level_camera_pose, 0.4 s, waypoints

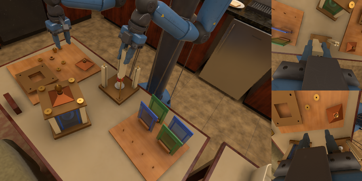R -291 543 707, 0 100 0, 66 0 75, 45. L 11 460 540, -26 94 -23, -74 -4 67, 26. Base. Camera 765, 10 77 63, 99 -13 0
R427636427500600500566500575045 L503615385474594477426496567026 B500500500

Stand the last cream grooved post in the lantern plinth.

R427636427500600501565499576045 L503617385474594477426496567000 B500501500
